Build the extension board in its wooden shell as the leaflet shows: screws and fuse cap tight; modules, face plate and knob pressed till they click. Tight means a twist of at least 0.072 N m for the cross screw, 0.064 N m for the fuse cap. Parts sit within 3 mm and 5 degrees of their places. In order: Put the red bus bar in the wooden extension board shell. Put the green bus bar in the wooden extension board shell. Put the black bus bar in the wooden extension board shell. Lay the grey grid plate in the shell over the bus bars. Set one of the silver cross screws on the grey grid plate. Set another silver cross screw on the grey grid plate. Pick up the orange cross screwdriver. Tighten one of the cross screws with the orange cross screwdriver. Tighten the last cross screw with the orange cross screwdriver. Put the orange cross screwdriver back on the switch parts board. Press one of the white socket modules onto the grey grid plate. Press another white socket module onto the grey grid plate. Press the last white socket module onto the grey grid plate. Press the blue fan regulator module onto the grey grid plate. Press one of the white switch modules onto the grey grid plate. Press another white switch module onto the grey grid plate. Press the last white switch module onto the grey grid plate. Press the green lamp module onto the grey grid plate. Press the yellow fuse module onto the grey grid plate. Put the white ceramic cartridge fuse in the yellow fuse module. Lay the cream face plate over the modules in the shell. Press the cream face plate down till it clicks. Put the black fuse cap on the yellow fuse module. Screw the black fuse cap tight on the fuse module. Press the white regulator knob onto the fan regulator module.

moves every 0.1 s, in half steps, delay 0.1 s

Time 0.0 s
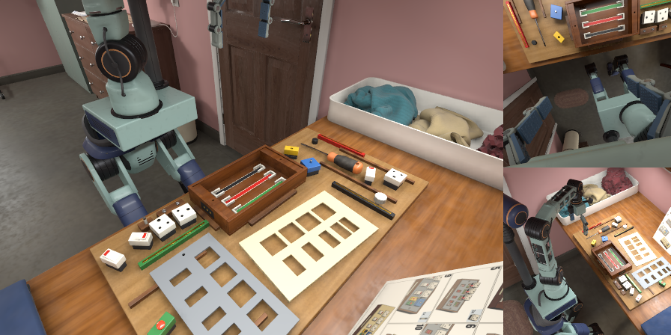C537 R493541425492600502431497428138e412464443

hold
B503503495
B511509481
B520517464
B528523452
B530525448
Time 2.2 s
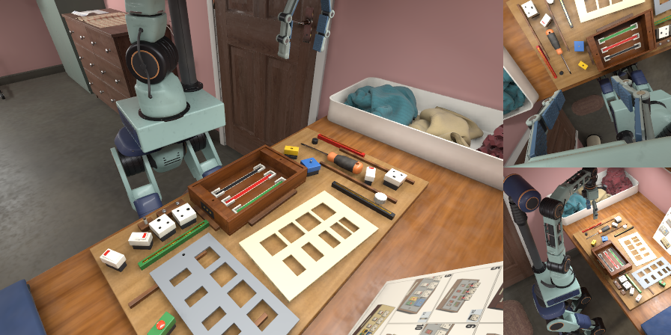C537 R533543416494600502419496441081e455466438

R599560548499494496460
R589580538501494494469
R575596534499494493500
R557608525498496494500
R545618520499494496500
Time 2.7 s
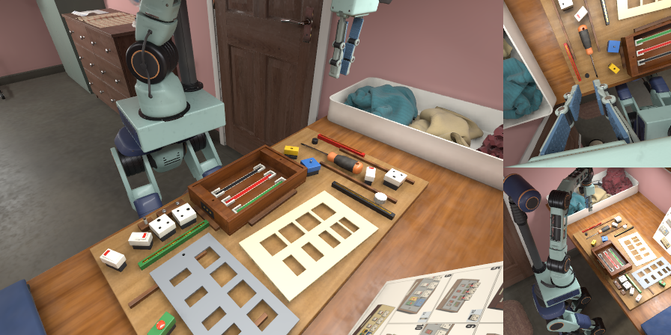C537 R557563428496600501423498437028e476474437

R533624514501494494500
R520624509499496493500
R511612504498496494500
R507596502499496496500
R504572499500496497500
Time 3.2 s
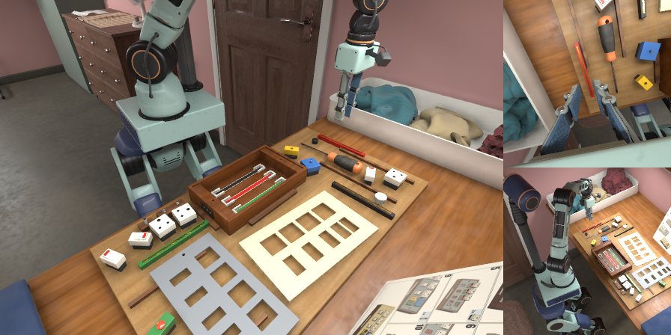C537 R564596431499600500426499433028e489483437

R502546499
R499522498
hold
hold
hold
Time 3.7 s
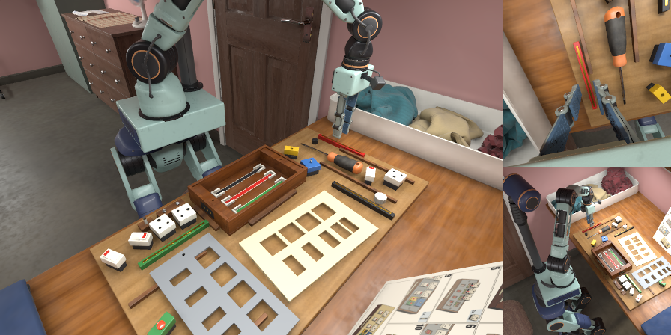C537 R564604431500600500427500432028e491485437

R498508501
R497520503499500498500
R497532503
R498538501
R500532500
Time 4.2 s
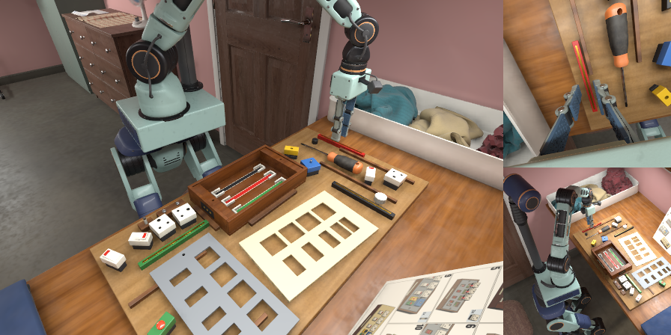C537 R564608432500600500427500432028e492486437

R500520500
hold
R500502500
hold
R500500500500498500472
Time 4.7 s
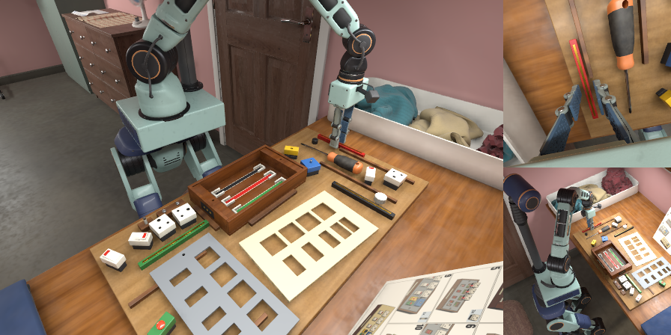C537 R563613431500600500427500432028e494488437

hold
R500500500500500500500
hold
hold
hold
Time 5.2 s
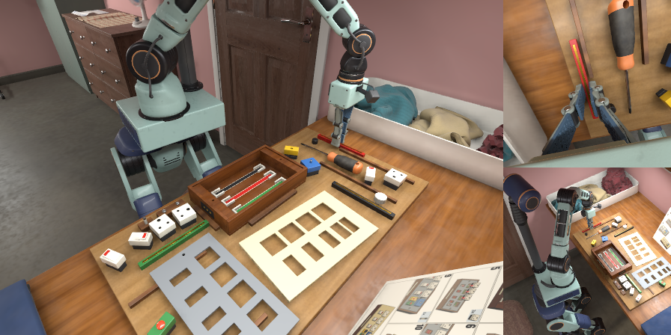C537 R563613432500600500427500432011e494488437

hold
hold
R500474500
R497448497500496500500
R478432482502480499500
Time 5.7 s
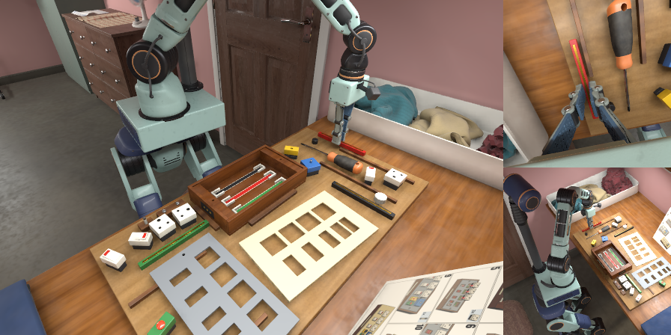C537 R563608431501600499428500431011e492485437

R452432464503462497500
R424452443503448497500
R407480429504440499500
R399496422504436499500
R396500422504436499500
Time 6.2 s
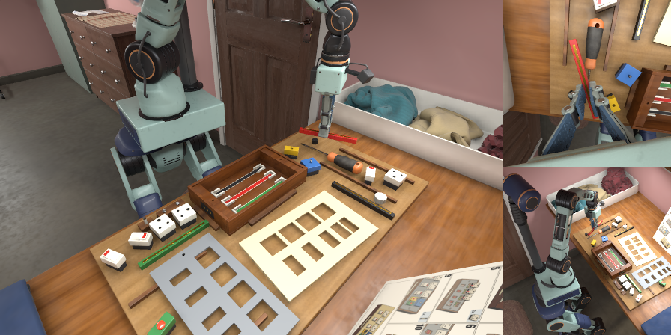C537 R545597418503600503464504407011e476475430

R398502424506436501500
R398502424506436501500
R398500424504436502500
R396500422504436502500
R398502421505434503500
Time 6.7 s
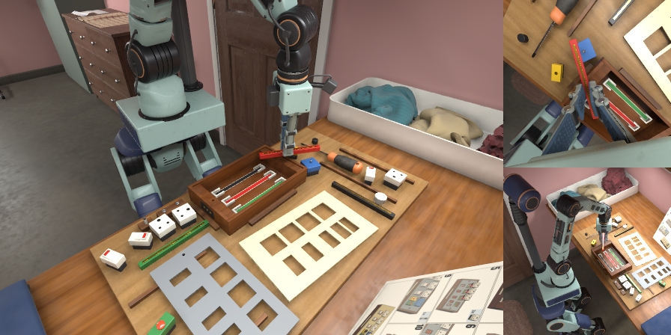C537 R517597396501600510524509403011e459470422

R402506426504436505500
R418522438503446503500
R438538453501458504500
R468542474500476503500
R494536492
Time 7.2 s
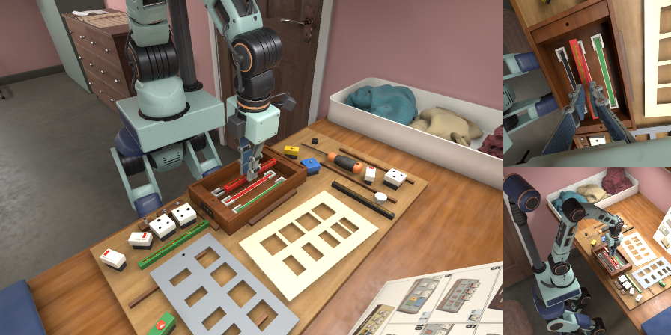C537 R494604380493599513567514427011e454471412

R500520500
hold
R500500500
hold
hold
R501504502
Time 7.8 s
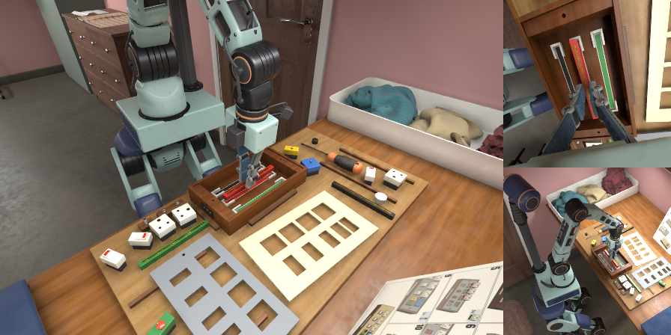C537 R494607380493599512567513427011e455472411

R503508503
R503510503
R501508502
R499504498
R495502497
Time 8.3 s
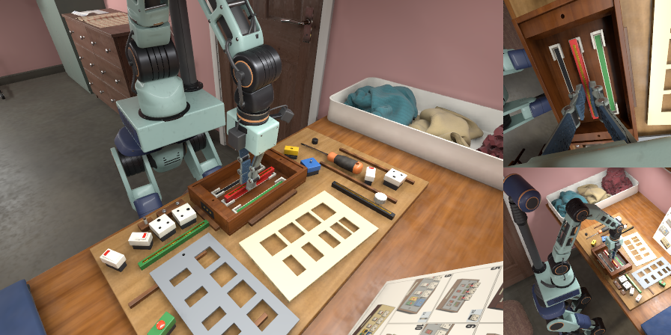C537 R495609380493599512567513427011e456473410

R496502498500500503500
R500502500498500504500
R503502497
R503502497497500500500
R500504500491500492500
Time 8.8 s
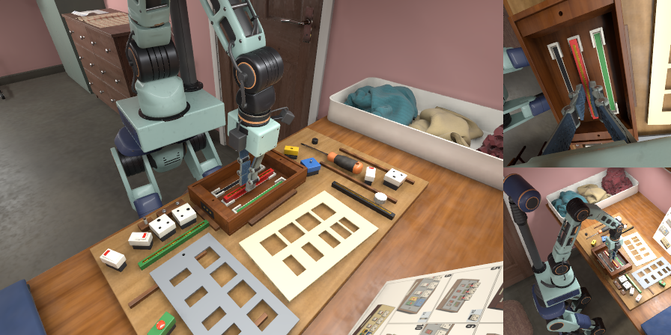C537 R495610380491599511567514427011e457473409

R497504503483500486500
R497504503484500487500
R498506501492500494500
hold
hold
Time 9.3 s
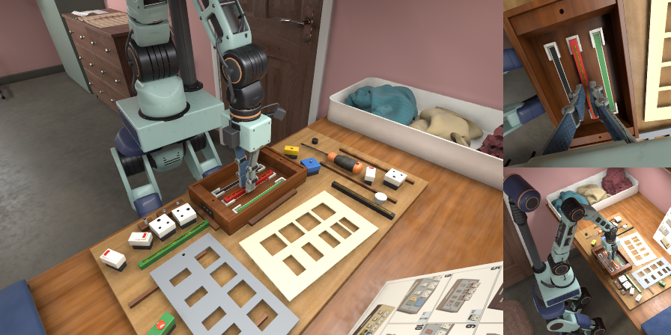C537 R494611380500600501568500426011e454470414

R500500500500500500510
R500500500500500500505
hold
hold
hold
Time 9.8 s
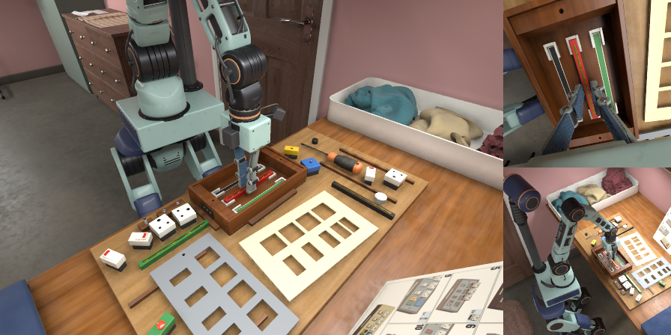C537 R494611380500600501568500426016e454470414

hold
R500480500
R497458500
R484442484
R468444464500500500503
R447464443
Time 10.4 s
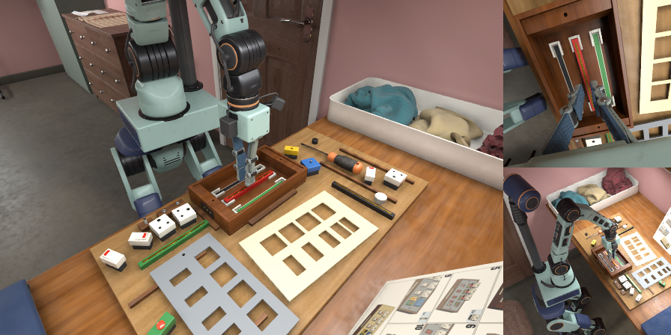C537 R492601378500600500568500426016e447467421

R433484426
R427496418
R425500419
R425502419
R426504421
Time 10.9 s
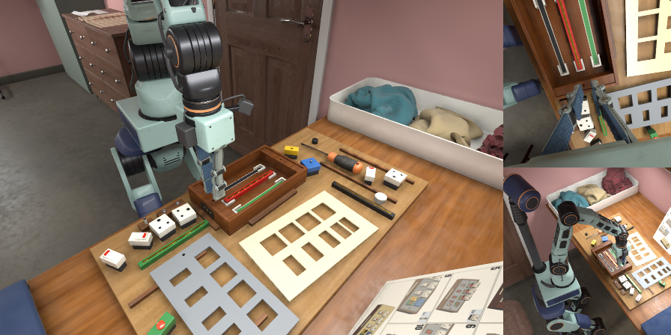C537 R473598357501600501568500426019e443469414

R433508428
R445514439
R463520458
R481520477
R494512492
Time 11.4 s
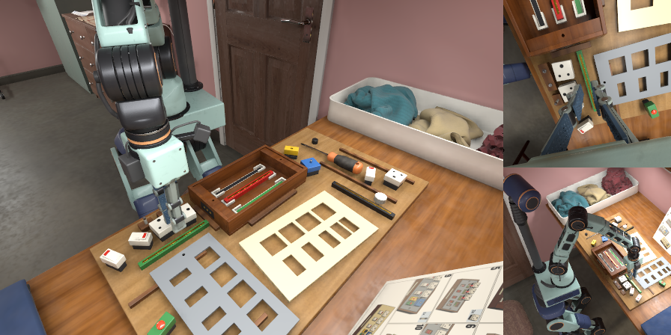C537 R459601342501600501568501426019e441472404

R499504498
hold
hold
R506502508
R510506512
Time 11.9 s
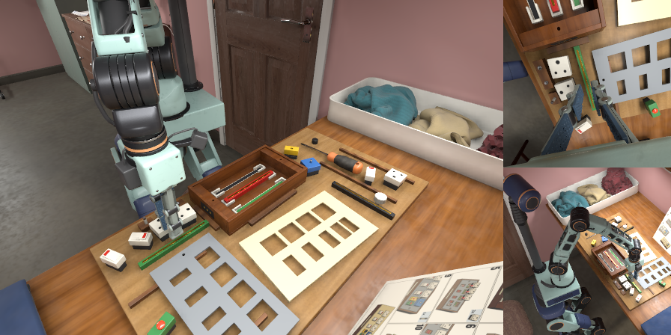C537 R458603341500600501568500426019e441472403

R509520511
R505534506e513508487
R503538503
R501534502
R500526500
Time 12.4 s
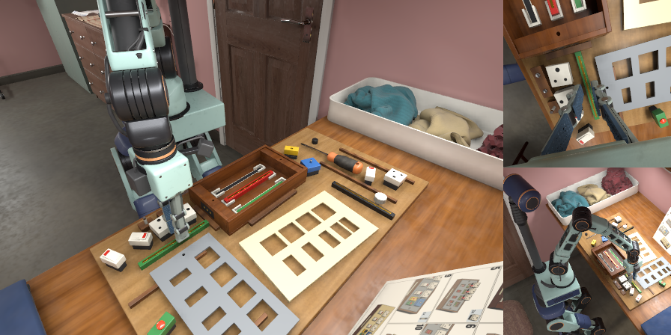C537 R459610343500600501568500426019e444475399

R500516500
R500508500
hold
hold
R500500500499500498481
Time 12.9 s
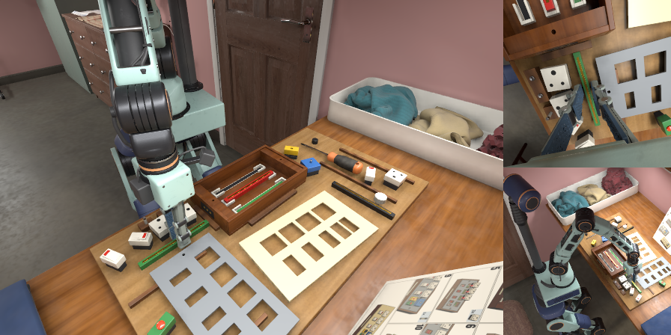C537 R459613343500600501568500426019e444476398

hold
hold
hold
hold
hold
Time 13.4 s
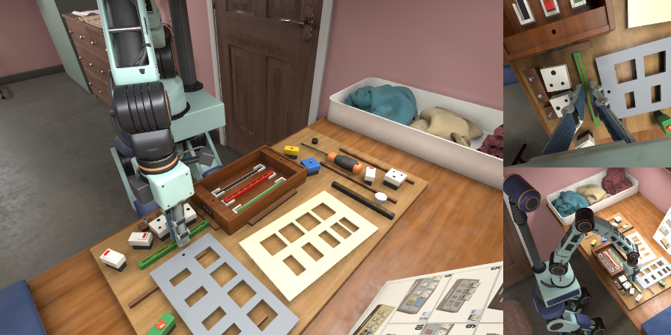C537 R459613343501600500568500426011e444476398

hold
hold
R500474500
R503448503
R517430514
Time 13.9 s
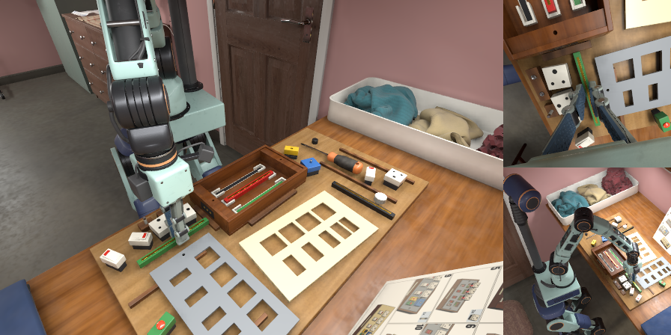C537 R460608343501600500568499426011e443473402

R537428529499500498500
R566450552496500495500
R590480571495500494500
R604498578496500493500
R604500578496500493500
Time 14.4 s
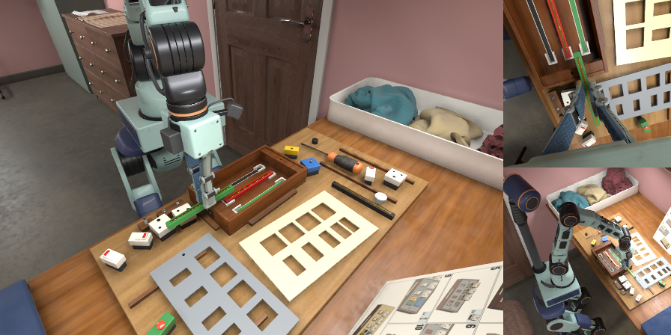C537 R479597358505600496567494427011e444467418

R601502578496500493500
R601506578495500491500
R584522563496500493500
R561536545498500494500
R533544522
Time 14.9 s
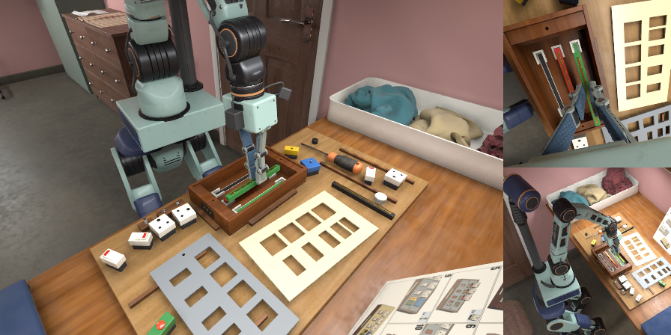C537 R503601376510599491567487427011e450468422

R511538507500500497500
R500522500
hold
hold
hold
R500502500
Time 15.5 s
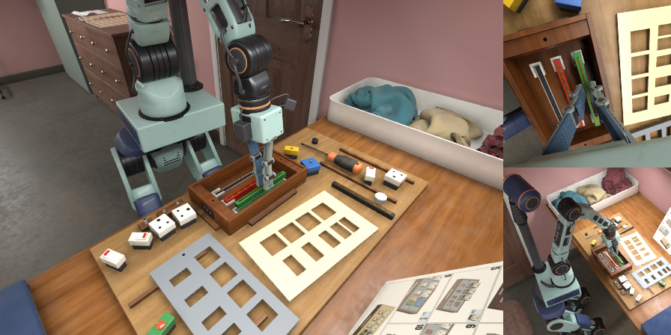C537 R504607377511599491567486427011e453469418

R500506500
R500510500
R500510500
R500510500
R497506497
